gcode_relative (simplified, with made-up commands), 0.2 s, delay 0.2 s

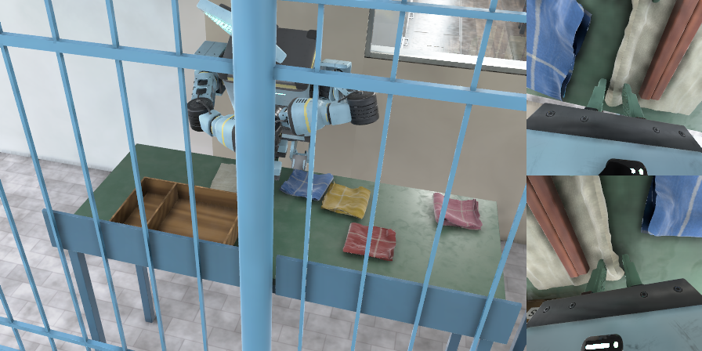R 528 102 23, -3 -4 -100, -11 99 -4, 29. L 400 89 24, 7 -3 -100, 10 -99 4, 29. Base. Camera 2002 533 1170, -79 -23 -58, -28 96 0

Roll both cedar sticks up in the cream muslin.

T2 G91 G1 X0.7 Y-0.4 Z0.1
